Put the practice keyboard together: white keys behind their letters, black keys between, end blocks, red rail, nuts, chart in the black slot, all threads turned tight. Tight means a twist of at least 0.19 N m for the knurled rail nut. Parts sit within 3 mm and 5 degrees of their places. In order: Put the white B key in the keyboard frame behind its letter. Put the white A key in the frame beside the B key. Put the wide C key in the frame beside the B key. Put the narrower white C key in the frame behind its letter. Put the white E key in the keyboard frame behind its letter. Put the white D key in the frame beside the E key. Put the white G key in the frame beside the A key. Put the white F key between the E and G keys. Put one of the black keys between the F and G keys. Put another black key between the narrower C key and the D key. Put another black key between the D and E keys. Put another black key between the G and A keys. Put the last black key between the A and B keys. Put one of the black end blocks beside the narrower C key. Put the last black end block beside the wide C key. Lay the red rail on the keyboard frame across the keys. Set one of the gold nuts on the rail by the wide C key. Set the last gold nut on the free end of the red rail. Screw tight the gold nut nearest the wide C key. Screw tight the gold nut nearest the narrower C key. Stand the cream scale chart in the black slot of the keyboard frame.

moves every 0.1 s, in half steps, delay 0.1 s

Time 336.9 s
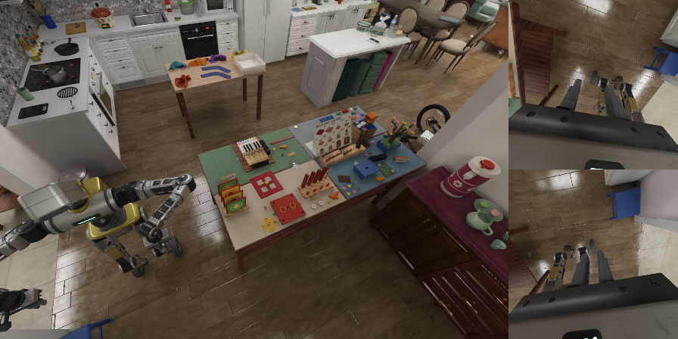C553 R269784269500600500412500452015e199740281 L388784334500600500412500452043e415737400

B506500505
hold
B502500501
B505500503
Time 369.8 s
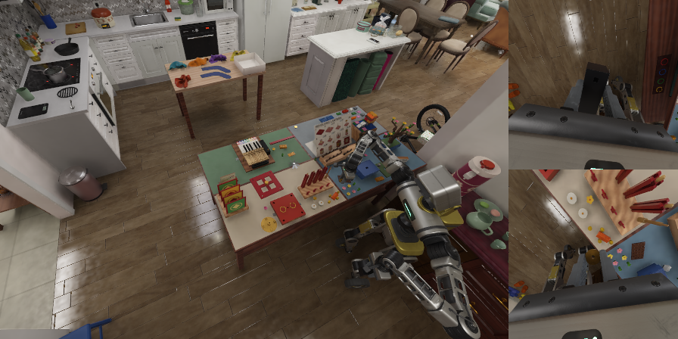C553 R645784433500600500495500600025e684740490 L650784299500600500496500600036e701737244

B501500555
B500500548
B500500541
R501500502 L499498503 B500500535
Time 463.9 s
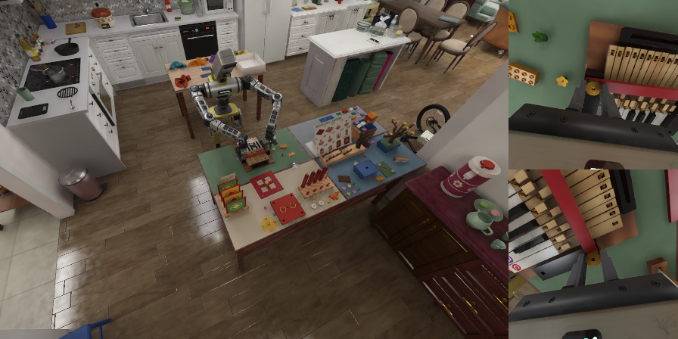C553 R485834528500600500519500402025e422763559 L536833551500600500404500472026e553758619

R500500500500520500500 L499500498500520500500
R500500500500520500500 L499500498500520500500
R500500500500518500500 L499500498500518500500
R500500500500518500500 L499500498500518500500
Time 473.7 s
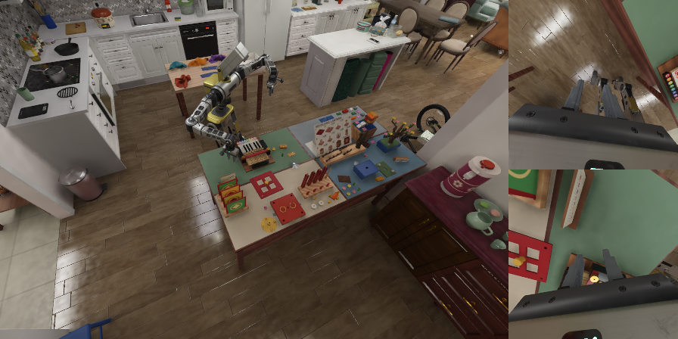C553 R466811503500600500412500547035e399750530 L546784677501600501456501410034e531740747

R497500499 L501500497
hold
hold
hold
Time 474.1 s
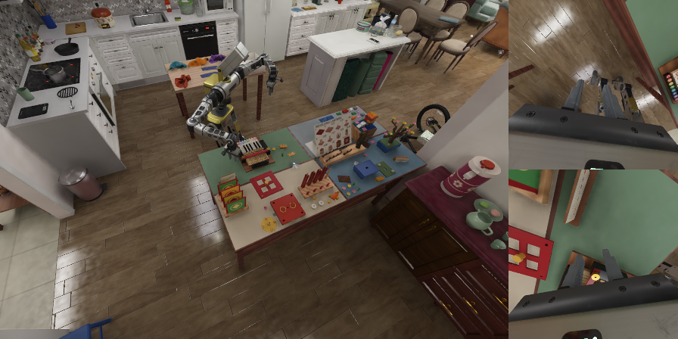C553 R467811503500600500411500547035e400750530 L546784677501600501456501410034e531739747

R499500498500500500486
R498504492500506500500
R495508484500514500500
R490514468500526500500
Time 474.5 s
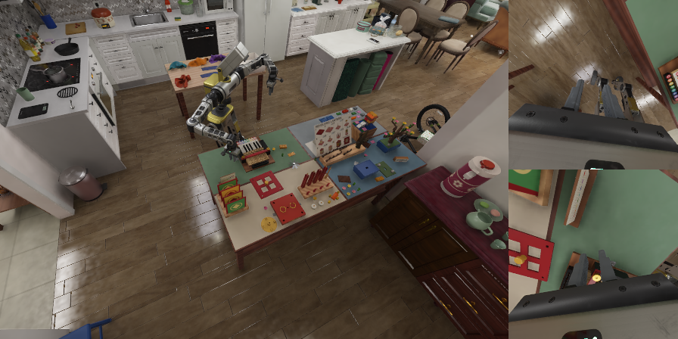C553 R466812501500600500414500551021e400750530 L546784677501600501456501410034e531739747

R486520453500538500500
R480526435500550500500
R477528427500558500500
R479526433500554500500
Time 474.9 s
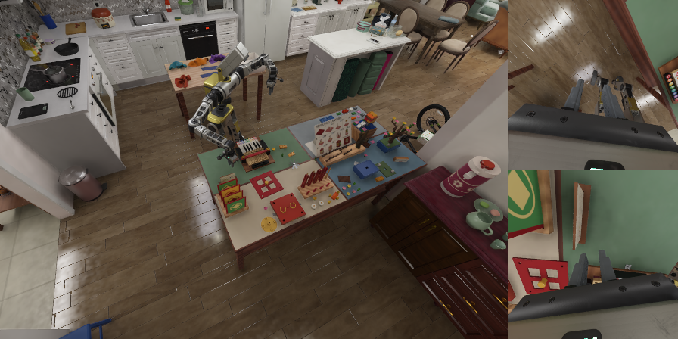C553 R462817488500600500438500578021e403751529 L546784677501600501456501410034e531739747

R483522445498544501500
R489516462498530501500
R493510476500518500500
R496504489499508498500
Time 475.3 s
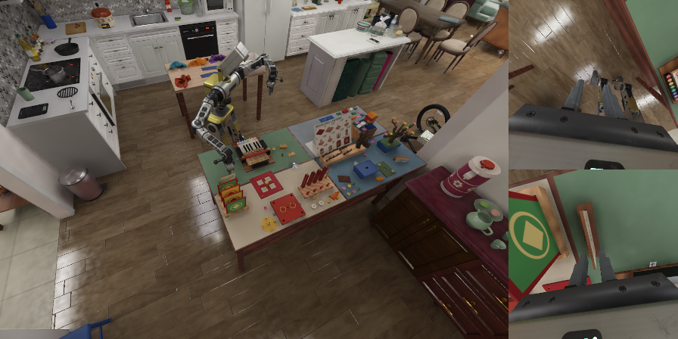C553 R459821479500600500459499591021e408752528 L546784677501600501456501410034e531739747

hold
hold
hold
hold
R500508500
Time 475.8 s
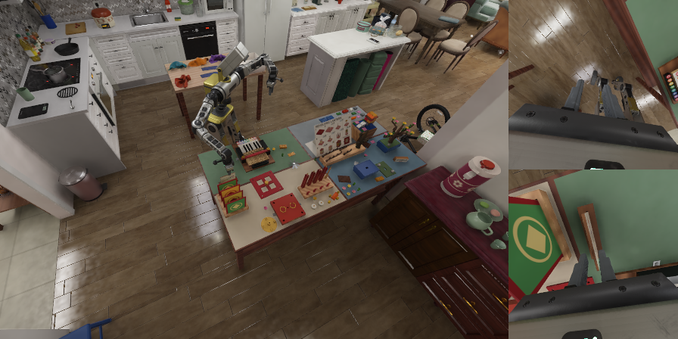C553 R459821479500600500460500591021e408752528 L546784677501600501456501410034e531739747

R503516501
R503522501501498502500
R502526499
R500526500500500500500
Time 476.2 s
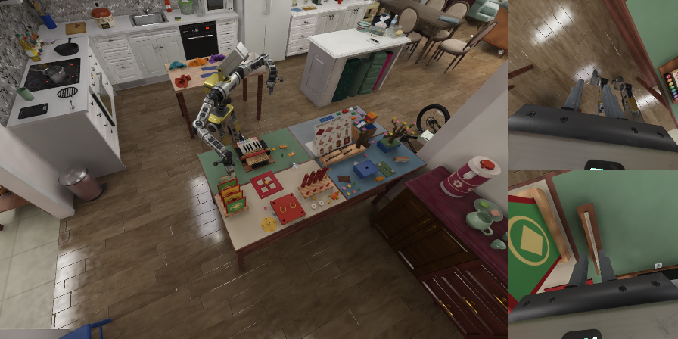C553 R460826479500600500459500591021e409754527 L546784677501600501456501410034e531739747

R498526501
R500524500
R500524500
R500524500
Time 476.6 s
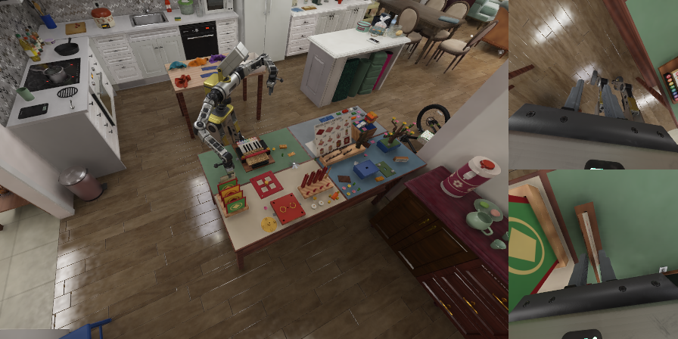C553 R459831479500600500459500591021e410755527 L546784677501600501456501410034e531739747

R500526500
R500526500
R500524500
R500520500
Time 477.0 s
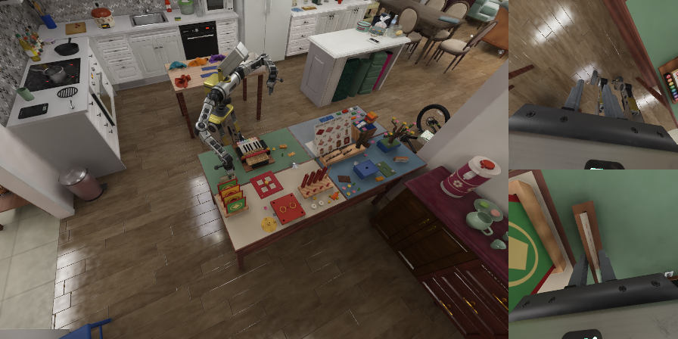C553 R459837479500600500459500591021e412757527 L546784677501600501456501410034e531739747

R500516500
R500510500
hold
hold
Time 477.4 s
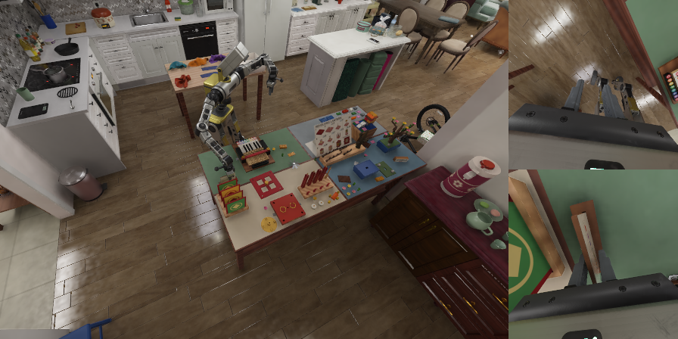C553 R459839479500600500459500591021e413758527 L546784677501600501456501410034e531739747

R500500500500500500479
hold
hold
hold
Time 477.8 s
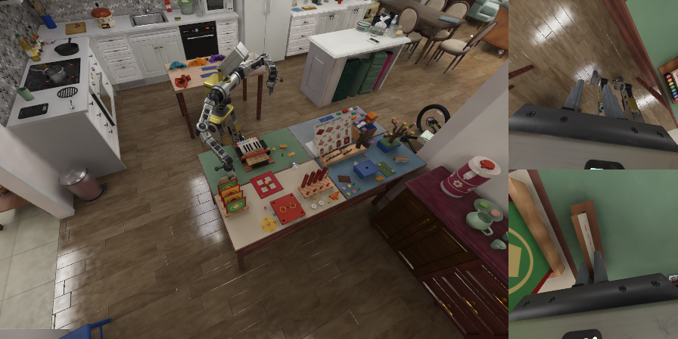C553 R459839479500600500459500591005e413758527 L546784677501600501456501410034e531739747

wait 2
R500486500
R500470500
R504444502
R510422505
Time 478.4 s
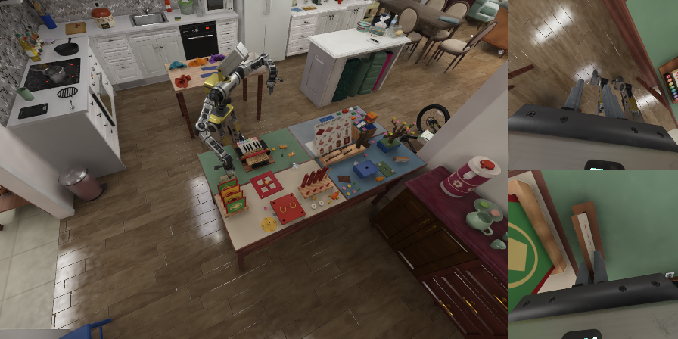C553 R460832479500600500459500591005e411756527 L546784677501600501456501410034e531739747

R530418519
R551432535e507480496
R573456547
R587476555
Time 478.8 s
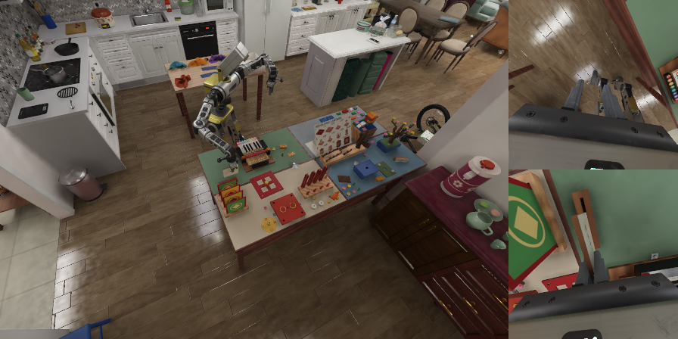C553 R470818486500600500459500591005e412752527 L546784677501600501456501410034e531739747

R592486559
R591488558
R592488559
R592490559
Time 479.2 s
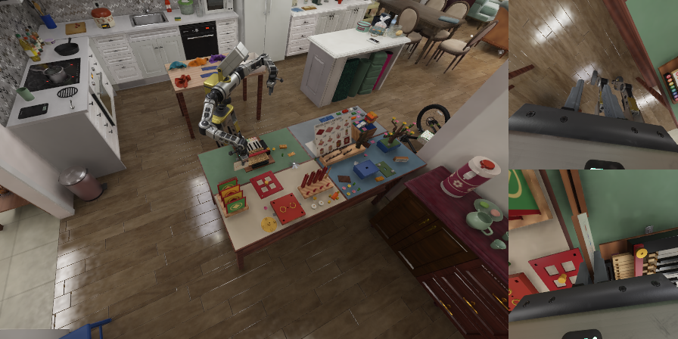C553 R490815499500600500459500591005e424752526 L546783677501600501456501410034e531739747

R590490560e569494503
R591488558
R590490556
R585498556
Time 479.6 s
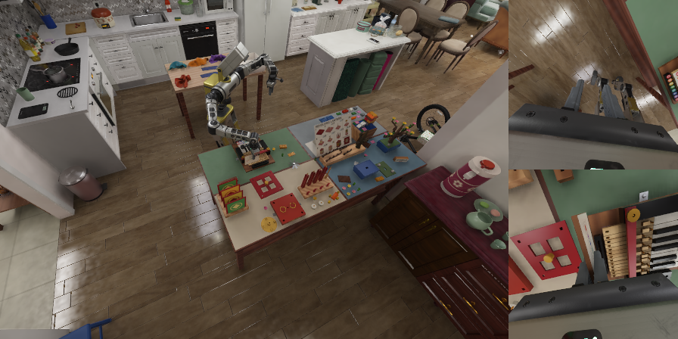C553 R510813512500600500459500591005e440752528 L546784677501600501456501410034e531740747

R571520548
R555544537501500497500
R533560520
R514562508
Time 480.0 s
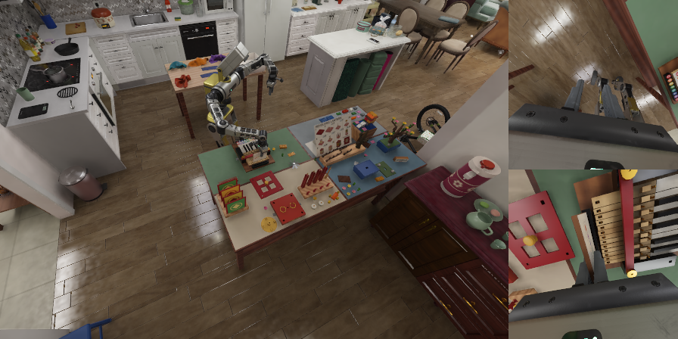C553 R522821520500600500459500591005e451756531 L546784677501600501456501410034e531740747

R503550501
R500534500e507510503
R500518500e505500501
hold
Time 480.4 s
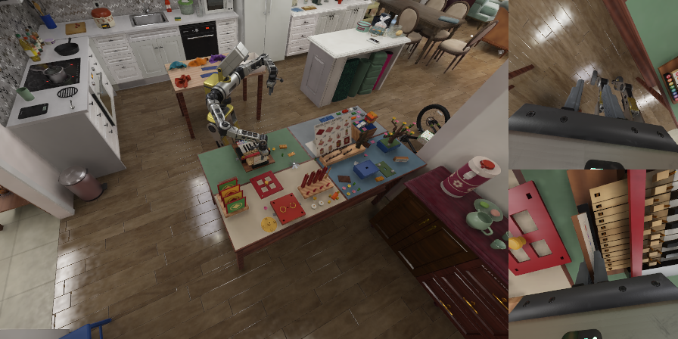C553 R523829520500600500459500591005e453759532 L546783677501600501456501410034e531739747

hold
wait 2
R500500500
R502504499499500503500
R502508499
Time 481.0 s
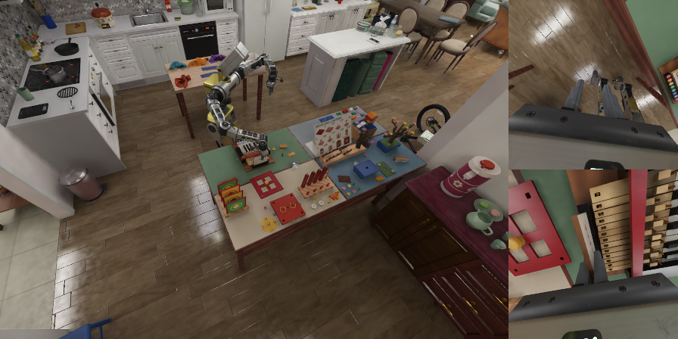C553 R523829520500600500459500591005e453759533 L546783677501600501456501410034e531739747

R503510501
R503510501
R500510500
R500510500
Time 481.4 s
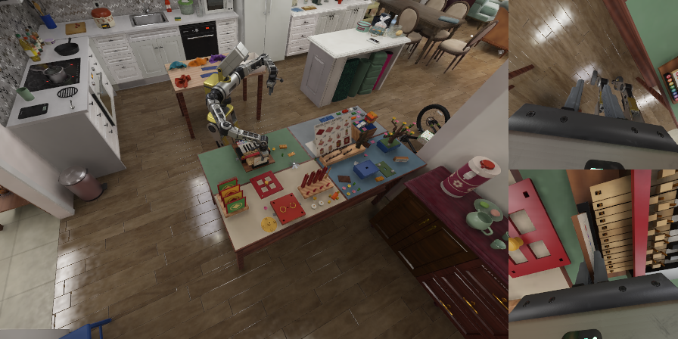C553 R523832520499600500459500591005e455760533 L546784677501600501456501410034e531739747

R500510500
R500510500
R500510500
R500510500
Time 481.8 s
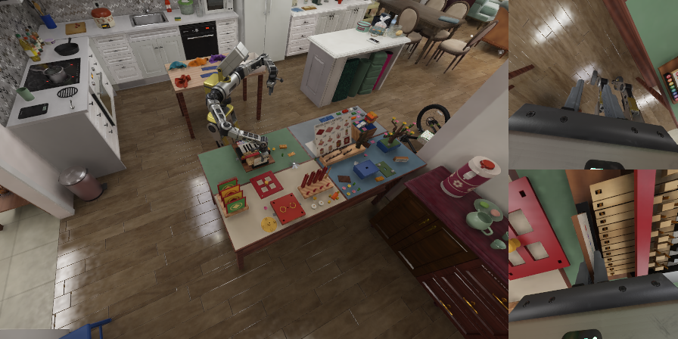C553 R523834520499600500459500591005e455761534 L546784677501600501456501410034e531739747

R500510500
R500508500
R500508500
R500506500
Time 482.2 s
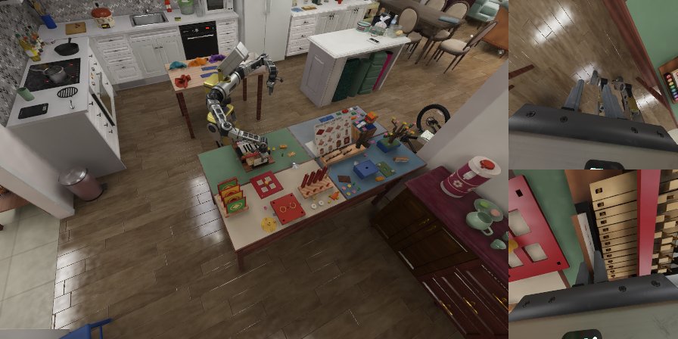C553 R523836520499600500459500591005e455762534 L546784677501600501456501410034e531739747

hold
R500500500500500500516
hold
hold
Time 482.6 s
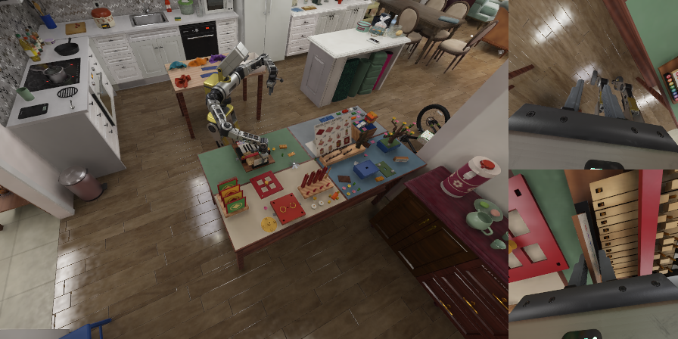C553 R523836520499600500459500591021e455762534 L546784677501600501456501410034e531739747

hold
hold
hold
R500488500
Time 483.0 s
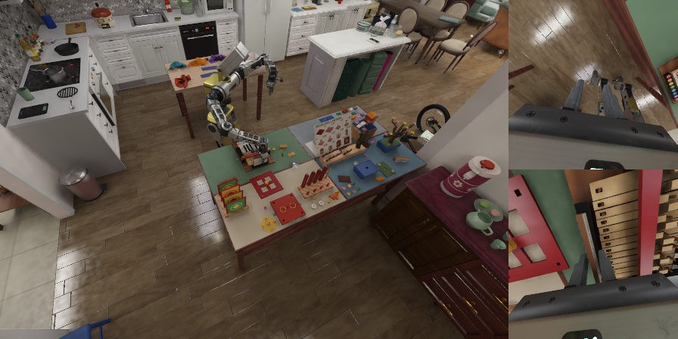C553 R523836520499600500459500591021e455762534 L546784677501600501456501410034e531739747

R500470500
R500444500
R498422501500498500500
R494408506500488500500
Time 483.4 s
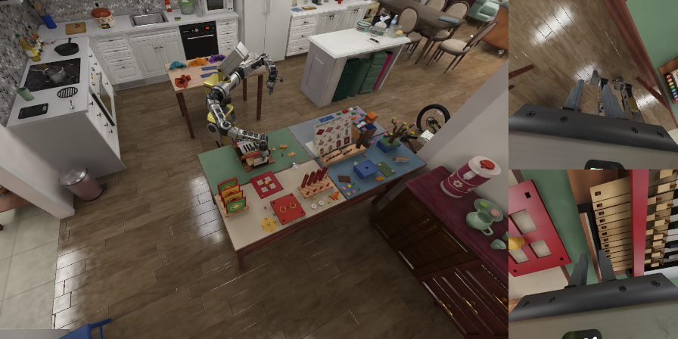C553 R523825520500600500458500591021e453758532 L546784677501600501456501410034e531739747

R486406515500476500539e480458486
R475418524500456500500e467458485
R464436533501438502500
R458454539501430502500
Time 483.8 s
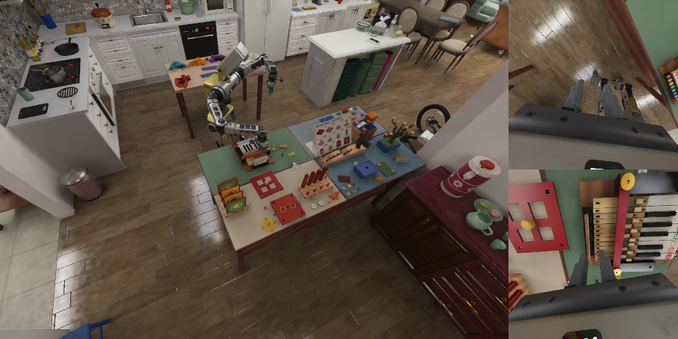C553 R518807525500600500432500573027e446750529 L546784677501600501456501410034e531740747

R459466541500430500500
R459470541500430500500
R461470540501430502500
R460472538501428502500
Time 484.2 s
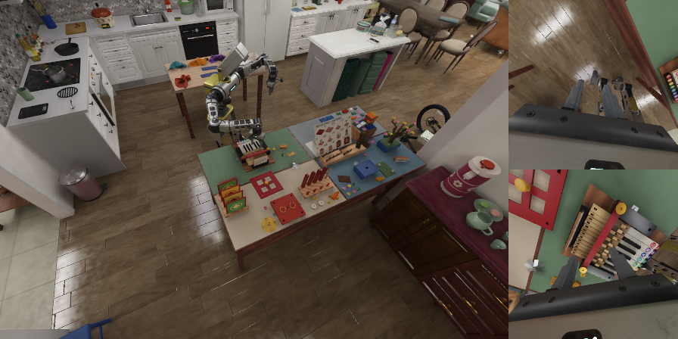C553 R509800534500600499404500528060e437748527 L546783677501600501456501410034e531740747

R460472538501428502500e465486496
R458472539501430502500
R459472541501430502500
R461472540501430502500
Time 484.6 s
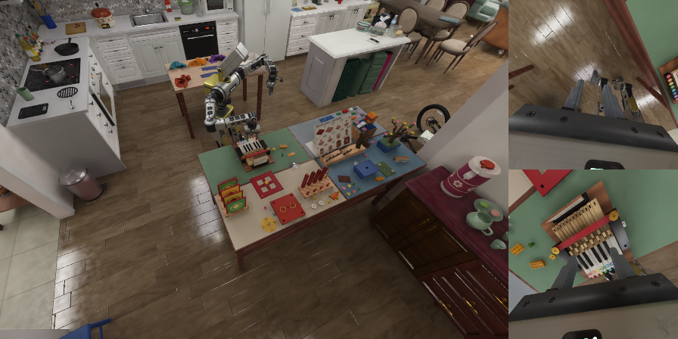C553 R500794543500600499403500474060e430746526 L546784677501600501456501410034e531740747

R461472540503430501500
R458472539501430502500
R460472538500430500500
R465474535500438500500
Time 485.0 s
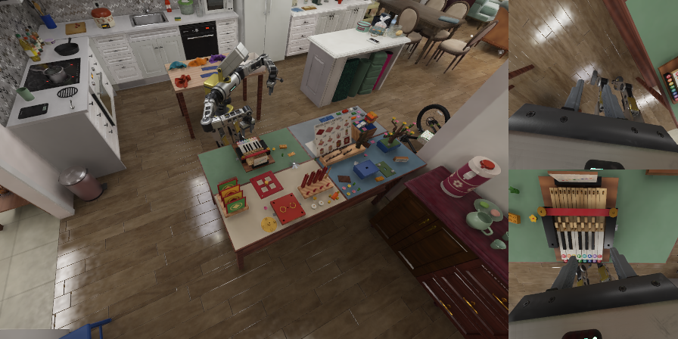C553 R491787551500600499430500428060e425745526 L546783677501600501456501410034e531740747

R471478529501448502500e487486501
R479486520501462502500e491490501
R488492512500478500500
R494498506500490500500
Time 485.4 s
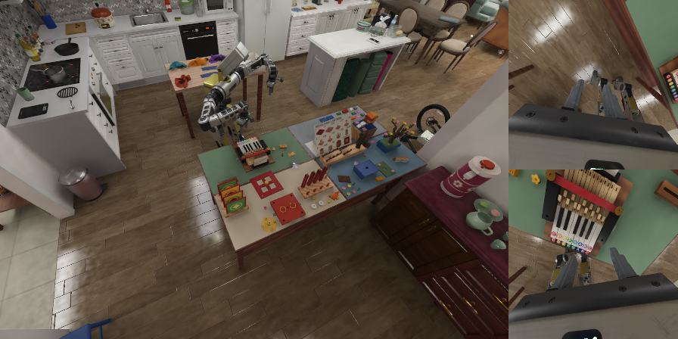C553 R486784556500600499455499411060e422743526 L546784677501600501456501410034e531739747

hold
hold
hold
hold
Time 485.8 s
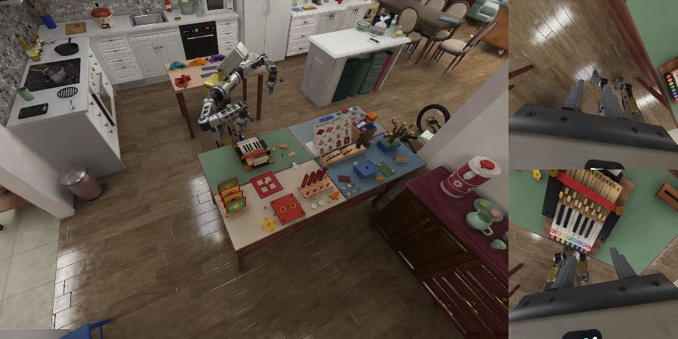C553 R486784556500600499456499410060e422743526 L546784677501600501456501410034e531739747

hold
hold
hold
hold
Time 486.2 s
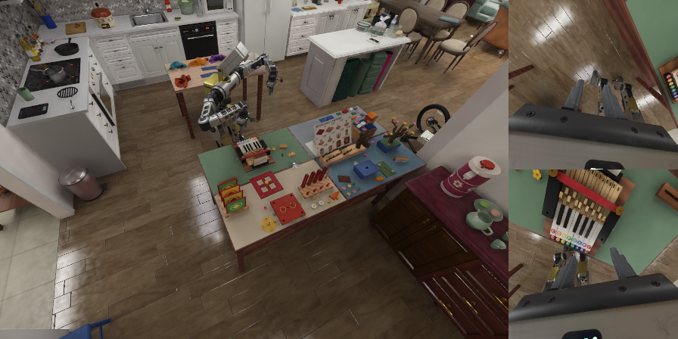C553 R486784556500600499456499410060e422743526 L546784677501600501456501410034e531739747

hold
hold
hold
hold
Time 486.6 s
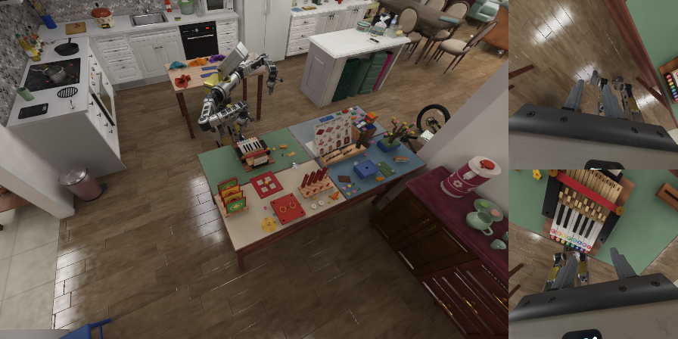C553 R486784556500600499456499410060e422743526 L546784677501600501456501410034e531739747

done
